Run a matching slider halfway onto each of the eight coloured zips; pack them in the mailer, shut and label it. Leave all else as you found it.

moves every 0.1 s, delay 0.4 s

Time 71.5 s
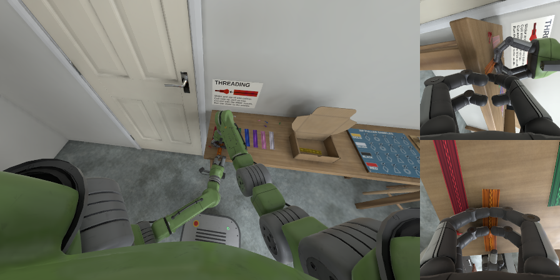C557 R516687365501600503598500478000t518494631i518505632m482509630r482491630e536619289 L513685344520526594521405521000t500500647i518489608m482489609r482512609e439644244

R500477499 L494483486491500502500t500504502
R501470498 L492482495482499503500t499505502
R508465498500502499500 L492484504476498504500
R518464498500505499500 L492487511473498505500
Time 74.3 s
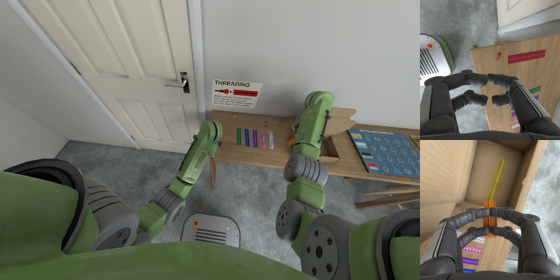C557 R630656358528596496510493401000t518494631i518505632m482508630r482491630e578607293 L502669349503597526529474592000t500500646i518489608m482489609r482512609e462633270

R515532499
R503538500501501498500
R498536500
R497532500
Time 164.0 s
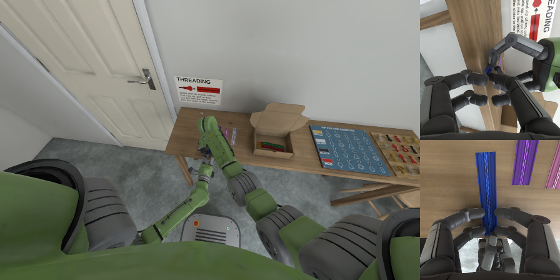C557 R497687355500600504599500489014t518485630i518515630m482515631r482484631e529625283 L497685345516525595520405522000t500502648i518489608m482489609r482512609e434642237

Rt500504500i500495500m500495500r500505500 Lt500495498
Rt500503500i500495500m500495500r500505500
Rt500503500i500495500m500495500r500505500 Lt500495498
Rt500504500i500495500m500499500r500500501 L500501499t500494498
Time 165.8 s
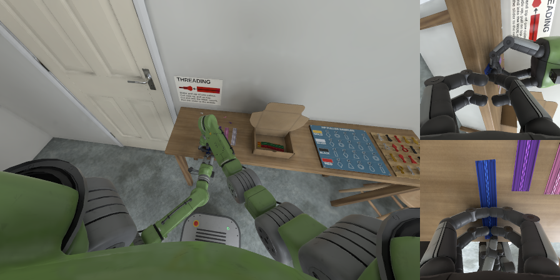C557 R497687360501600503599500490000t518494632i518505632m482509630r482491630e528622289 L497685346516525596520405522000t500501647i518489608m482489609r482512609e434643237

hold
Lt500492496
hold
L499501498
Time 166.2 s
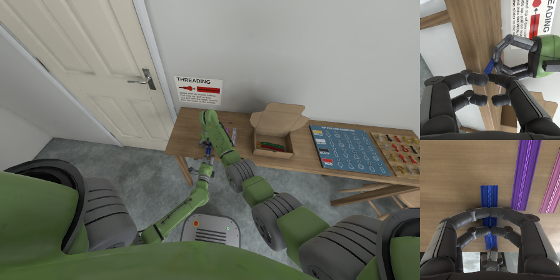C557 R498687367501600503599500489000t518494632i518505632m482509630r482491630e527618294 L497685346516525596520405522000t500501647i518489608m482489609r482512609e434642237

L499497498t501491496
R500499499 L499493496
R500493499 L499489488
R500486499 L498487482t500498499
R500476498 L499491487t499505503
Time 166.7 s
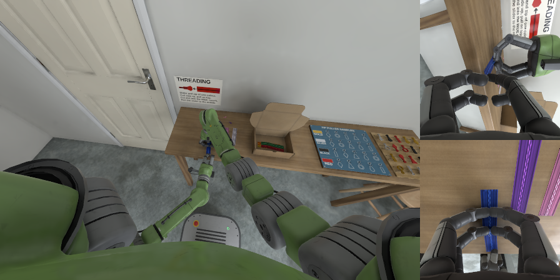C557 R498687367500600504599500489000t518494632i518505632m482509630r482491630e527618294 L497684345516525595520405522000t500498646i518489608m482489609r482512609e434642236

R502468498 L500497495t499507504
R510464498499504500500 Lt500506503
R521466498499509500500
R536475498499517501500 L501499499t500502500
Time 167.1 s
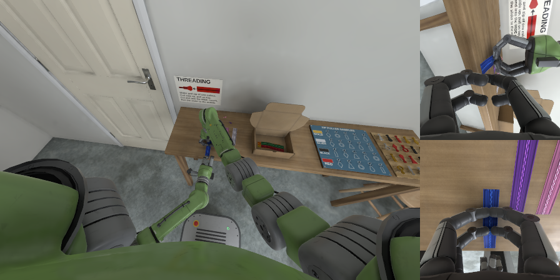C557 R498683367500600504599500489000t518494632i518505632m482509630r482491630e527618293 L496681340516526595520405523000t501492643i518489608m482489609r482512609e429640234

R549486496499523501500 L501498500498500501500t500501500
R555491495499525500500 L505493508491499502500
R556492496499526500500 L510487518483499503500
R556492496499526500500 L515487530477499503500
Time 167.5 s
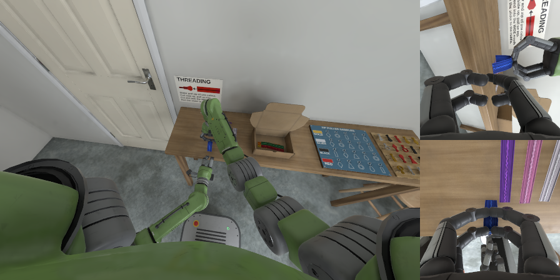C557 R504668367500600504598500480000t518494632i518505632m482509630r482491630e531616292 L496680340516526595520405522000t500499647i518489608m482489609r482512609e429640234

R555492496499526500500 L519490541474500504500
R555493496499526500500 L521492545473500504500
R555493496499525500500 L521492544473500504500
R554492496499525500500 L518492540475501504500
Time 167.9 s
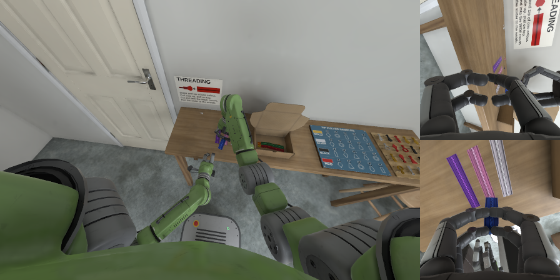C557 R527664365500600503583502445000t518494632i518505632m482509630r482491630e542618289 L498677346513543589523411539000t500500647i518489608m482489609r482512609e438641239

R554491496499526500500 L514492534479501503500
R554491495499525500500 L509494523485500502500
R554491495499525500500 L505496513491499502500
R553491495499525500500 L502498505495500501500
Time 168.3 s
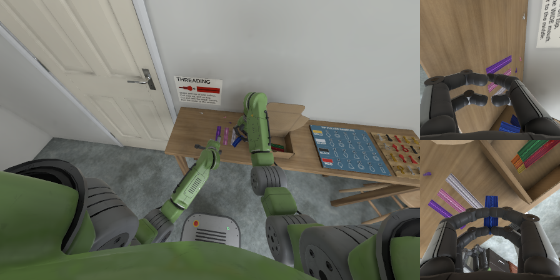C557 R551661363500600502556502417000t518494632i518505632m482509630r482491630e551618288 L507675365510574566527434570000t500500647i518489608m482489609r482512609e459639264

R552492495499525499500
R548499495499524499500
R541508496500521499500
R525522498500512499500
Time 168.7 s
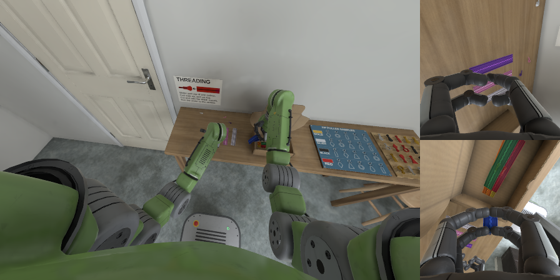C557 R575657362499600501520501402000t518494632i518505632m482509630r482491630e561616289 L511673374507586550529450582000t500500647i518489608m482489609r482512609e467634278

R510535499
R501539499
R498535499501500500500
R498527499
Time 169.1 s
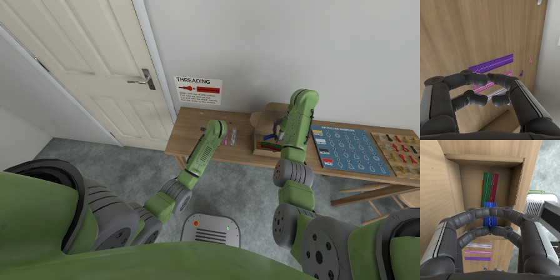C557 R595661360500600499486499401000t518494632i518505632m482509630r482491630e568616290 L511674374508587549529451582000t500500647i518489608m482489609r482512609e466634278

R499519499
R499516499
R499515499
R498508499
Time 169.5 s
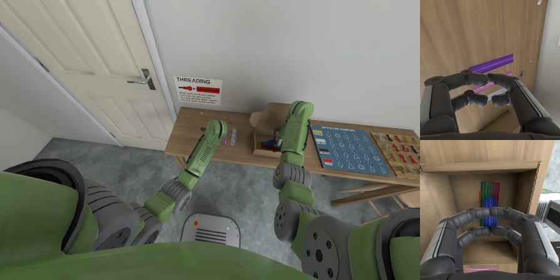C557 R596676360499600499485499401000t518494632i518505632m482509630r482491630e569622289 L511674374508587549529451582000t500500647i518489608m482489609r482512609e467634278

R499501499
R499499499t500502498i500495496m500497498r500503498
Rt500496499i500503498m500502500r500499500
Rt500493499i500508498m500505500r500496500
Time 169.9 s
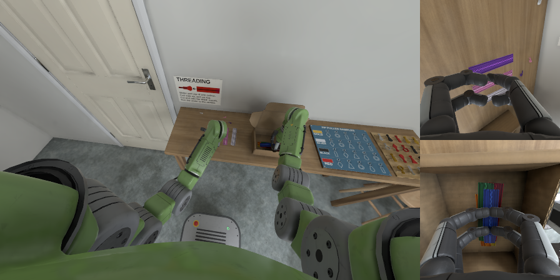C557 R596683360499600499485499401000t518494632i518505632m482509630r482491630e568624288 L511674374508587549529451582000t500500647i518489608m482489609r482512609e467634278

Rt500493500i500509499m500506500r500495500
Rt500496500
Rm500502500
Ri500501500
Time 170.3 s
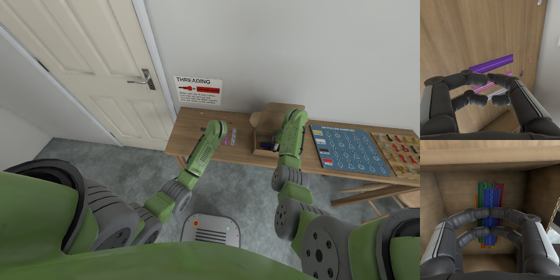C557 R596683360500600500485500401001t518490631i518507631m482510630r482490630e568624288 L511674374508587549529451582000t500500647i518489608m482489609r482512609e467634278

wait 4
L498499500
R498498499
hold
L499499499
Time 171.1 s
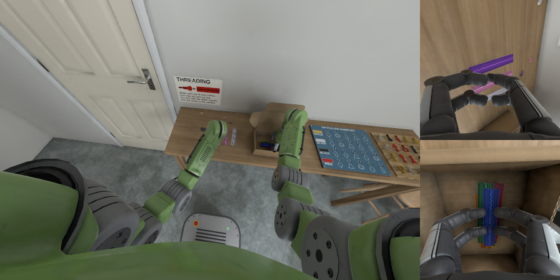C557 R596683360499600500485500401012t518486631i518514630m482514630r482486630e568624288 L511674374508587549529451582000t500500647i518489608m482489609r482512609e467634278

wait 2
R499491499 L499508499
R499481499 L499516498
R499469499 L499520498501499500500
R497462499t500497500i500503500m500502500r500497500 L499519498
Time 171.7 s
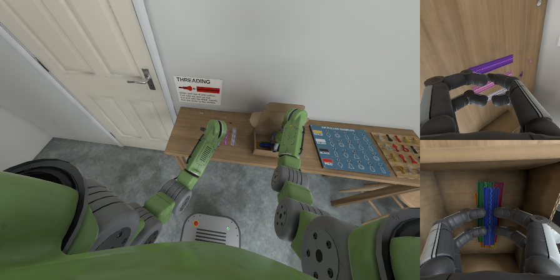C557 R596683360499600500485500401012t518486631i518514630m482514630r482486630e568624288 L510673374508587549529451582000t500500647i518489608m482489609r482512609e466634278

R484465505m500503500 L499514498
R468476512 L498509498
R456489515499501500500 L497504493
R450498516500503500500 L496501484
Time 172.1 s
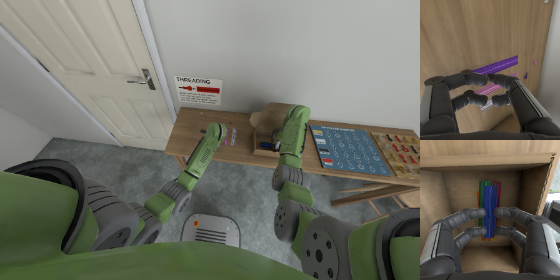C557 R596673360500600500485500401012t518486631i518514630m482514630r482486630e568621289 L510681374507587550528451582000t500500647i518489608m482489609r482512609e466636276

R448505514500507500500 L495501473
R449508512500512500500 L494501463
R449510510500514500500 L494501457t500498500
R450510510501514500500 L494501457t500497499
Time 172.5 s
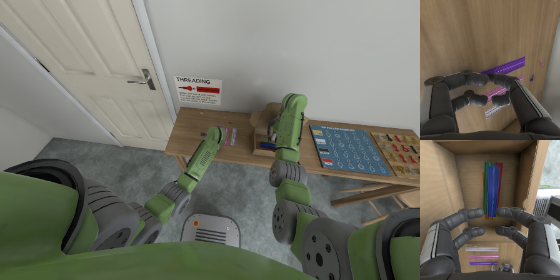C557 R578665367500600500483500401018t518483631i518517631m482517630r482483630e561618293 L510684371507586550528450582000t500502647i518489608m482489609r482512609e464637273

R449511510501514500500 L494501461
R450512510500514500500 L495501468
R450512511500514501500 L496501479
R451511510501513501500 L498501488t501497499
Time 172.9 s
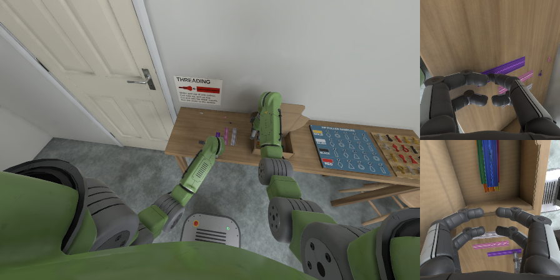C557 R559669371500600499467499406018t518483631i518517631m482517630r482483630e552619296 L508684356507586551528450582000t500501647i518489608m482489609r482512609e457640261

R456510509501512501500 L499498494
R464508507501510501500 L500493497
R476504504501507500500 L500485499t500499500
R486502502501504500500 L499479501498500501500t500501501
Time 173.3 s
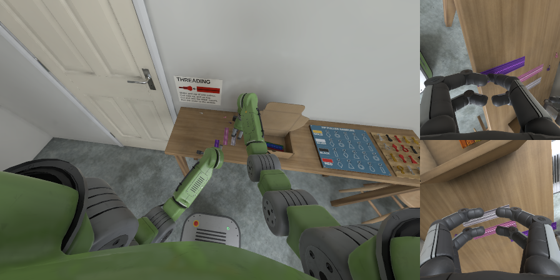C557 R537674377500600499448499415018t518483631i518517631m482517630r482483630e542617301 L506684345507586550528450582000t500500647i518489608m482489609r482512609e453640254

R494501500 L496475507490500502500t500502501
L494473513483500503500
L494477513483500502500
L495483510486500502500
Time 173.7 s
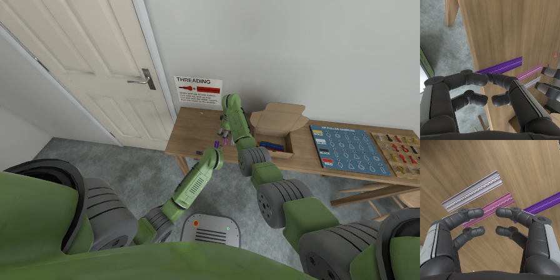C557 R523678379501600499437500422018t518483631i518517631m482517630r482483630e537613304 L506679344507587550528451582000t501498646i518489608m482489609r482512609e454639255

L497490505
R500498498500501500500 L499496500498500500500
hold
hold
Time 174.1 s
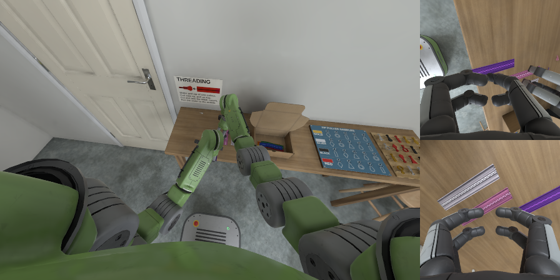C557 R522678380500600500437500423018t518483631i518517631m482517630r482483630e536614304 L503670348504595530530470591000t501500647i518489608m482489609r482512609e462633269

hold
hold
R501500500
L501500500
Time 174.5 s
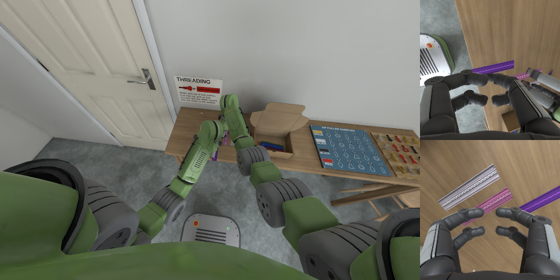C557 R522678380500600500436500423018t518483631i518517631m482517630r482483630e537614304 L503668349504597526530474592000t501500647i518489608m482489609r482512609e462632270

R501499499
hold
hold
hold
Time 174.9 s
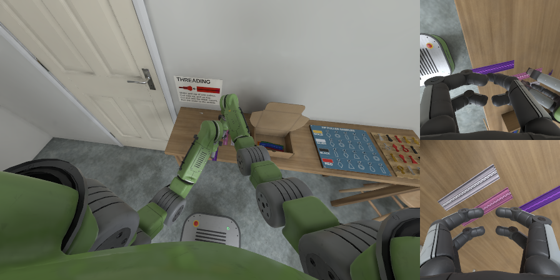C557 R522678380500600500436500423018t518483631i518517631m482517630r482483630e536613304 L503669349504597526530474592000t501500647i518489608m482489609r482512609e462632270

B503500500
B512500500
B524500499
B534500498
B541500498
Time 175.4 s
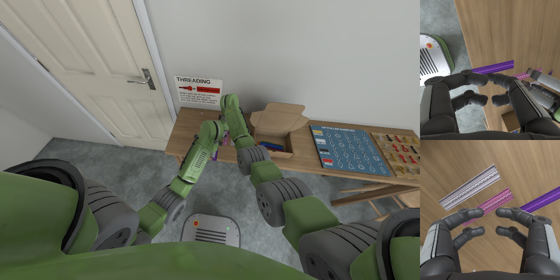C557 R522678380500600500436500423018t518483631i518517631m482517630r482483630e537613304 L503669349504597526530474592000t501500647i518489608m482489609r482512609e462632271

B543500498
B540500498
B532500499
B521500499
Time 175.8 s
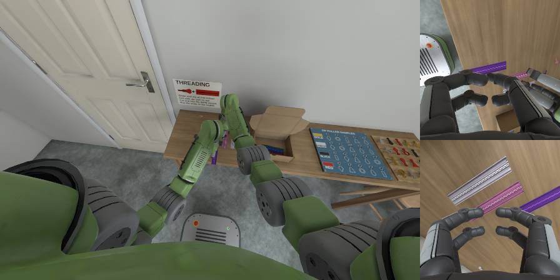C557 R522678381500600500436500423018t518483631i518517631m482517630r482483630e537613308 L503668350504596526530474592000t501500647i518489608m482489609r482512609e463632275

B509500500
hold
hold
hold
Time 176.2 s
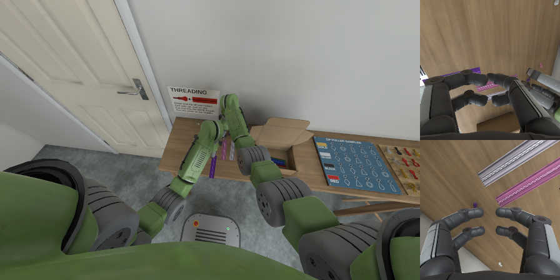C557 R522679378500600499436499423018t518483631i518517631m482517630r482483630e536614302 L503669348504597525530475592000t501500647i518489608m482489609r482512609e462632268

R501501501
hold
hold
L500499498
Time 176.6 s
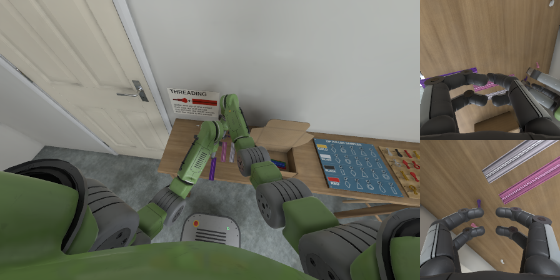C557 R522678380500600500436500423018t518483631i518517631m482517630r482483630e537614305 L503668349504596526530474592000t501500647i518489608m482489609r482512609e463632271

hold
hold
R507500497
R515502496
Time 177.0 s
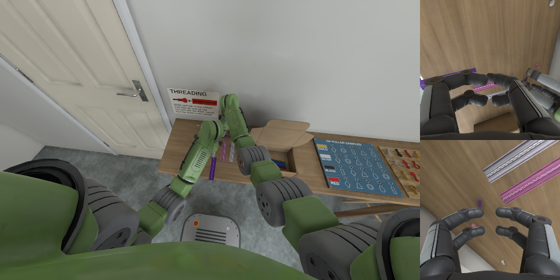C557 R522678379500600499436500423018t518483631i518517631m482517630r482483630e537613303 L503669349504597526530474592000t501500647i518489608m482489609r482512609e462632270

R521503495
R523503494500499500500
R520501495
R513501496
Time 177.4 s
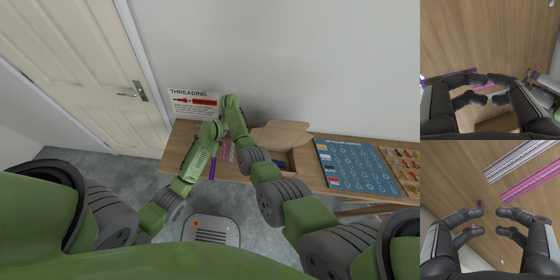C557 R524678379500600500436500423018t518483631i518517631m482517630r482483630e538615303 L503669349504596526530474592000t501500647i518489608m482489609r482512609e463632270

R507500497
hold
hold
hold
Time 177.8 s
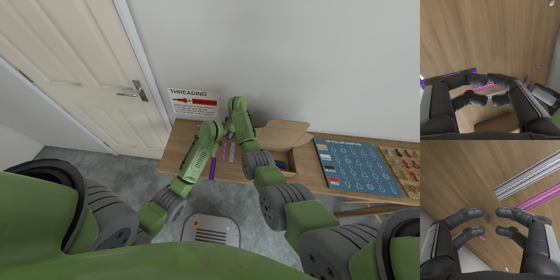C557 R533680378500600500437500423018t518483631i518517631m482517630r482483630e542618301 L503669349504597526530474592000t501500647i518489608m482489609r482512609e462632270

hold
hold
R499499499
hold
hold
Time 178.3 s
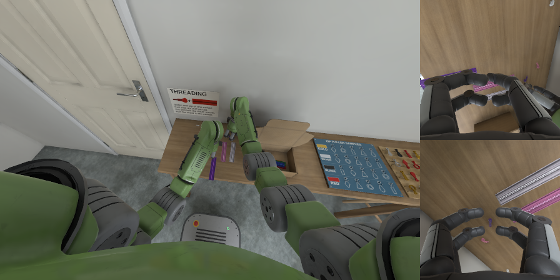C557 R534680377500600500437500423018t518483631i518517631m482517630r482483630e542618300 L503669349504597526530474592000t501500647i518489608m482489609r482512609e462632270

hold
R499507500
R497514501
R498513500501500500500
R499509500
R500507499
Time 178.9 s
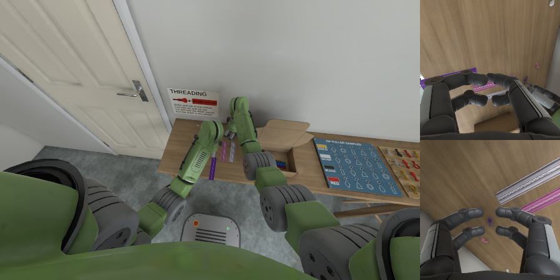C557 R534680377500600500437500423018t518483631i518517631m482517630r482483630e542618301 L503669349504597526530474592000t501500647i518489608m482489609r482512609e462632270

R499504499
R500503498
hold
hold
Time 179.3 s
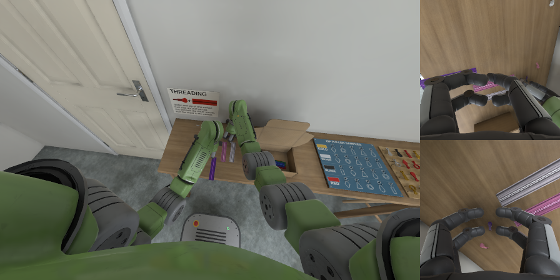C557 R533686378500600500437500423018t518483631i518517631m482517630r482483630e542618301 L503669349504597526530474592000t501500647i518489608m482489609r482512609e462632270

Rt500504500i500497500m500497500r500503500
Rt500506500i500495500m500495500r500505500
Ri500495500
Rt500504500i500495500m500495500r500505500
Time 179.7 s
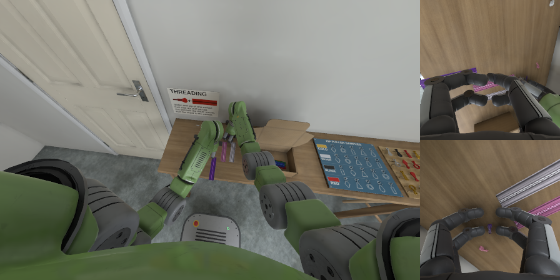C557 R533687378500600500437500423018t518483631i518517631m482517630r482483630e542618301 L503669349504597526530474592000t501500647i518489608m482489609r482512609e462632270

Rt500503500i500495500m500495500r500505500
Rt500503500i500495500m500495500r500505500
Rt500504500i500495500m500495500r500505500
Rt500504500i500495500m500499500r500501500
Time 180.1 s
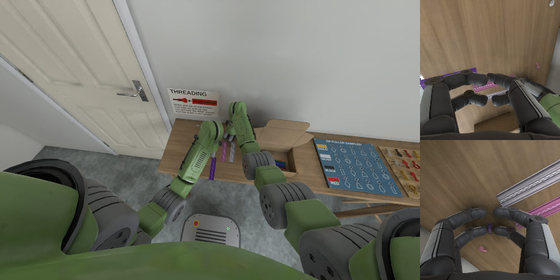C557 R533687378500600500437500423007t518489631i518512631m482512630r482488630e542618301 L503669349504597526530474592000t501500647i518489608m482489609r482512609e462632270

R500499499t500499499i500499499
Rt500502497i500495496m500493496r500507496
Rt500500498i500498497m500496497r500504497
Rt500506496i500491494m500489493r500511493
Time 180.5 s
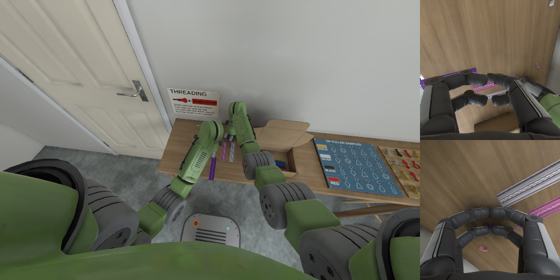C557 R533687378500600500437500423000t518493630i518506630m482510631r482491631e542618301 L503669349504597526530474592000t501500647i518489608m482489609r482512609e462632270

Rt500502499i500497498m500494496r500506496
R500498499t500501500i500499500m500496498r500504498 L498499499
R500492499 L488499500
R499486498500498500500 L477499502
R495486493500489500500 L464499503
R490488489500478500500t500500499 L454499504500499500500
R486493486500469500500 L451499505
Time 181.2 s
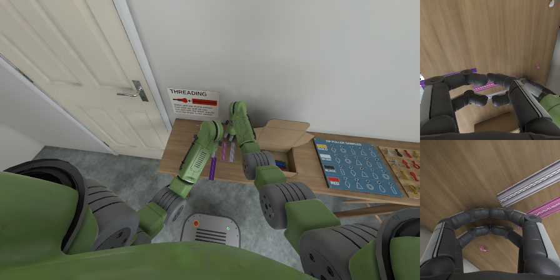C557 R533686378500600501437500423000t518493630i518506630m482510631r482491631e542618301 L500668349504597526530474592000t501500647i518489608m482489609r482512609e461632270

R484497484501464499500 L455499504
R484499483501463499500t500501500 L466499503
R485499483500463500500 L479499502
R485499484500463500500 L491499501
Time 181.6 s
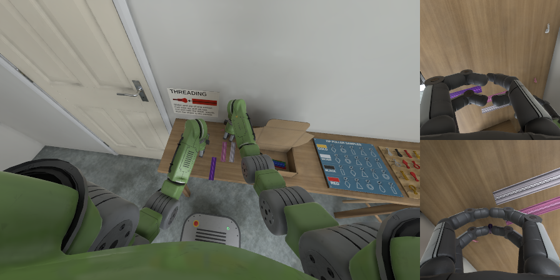C557 R529681374500600501462501407000t518492630i518506630m482510631r482491631e541620297 L482668352504597526529474592000t501500647i518489608m482489609r482512609e456633266

R485499483500462499500
R484498483500462499500
R484499483500463500500
R484499483500463500500
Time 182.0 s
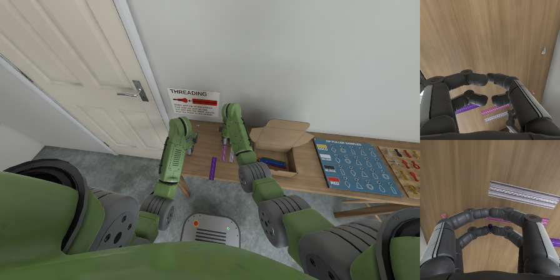C557 R522681367500600502518502402000t518492630i518506630m482510631r482491631e538624291 L472668353504597526529474592000t501500647i518489608m482489609r482512609e454633265

R484499483500463499500 L500500499
R485498484501463499500
R485498485501464499500
R488499487500471499500
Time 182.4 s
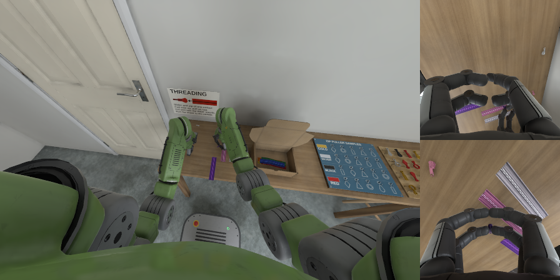C557 R515681360500600502569502428000t518492630i518506630m482510631r482491631e536627285 L472668353504597526529474592000t501500647i518489608m482489609r482512609e454633266

R491499489500478499500
R494499492500485500500
R497499496500491500500
R499500498
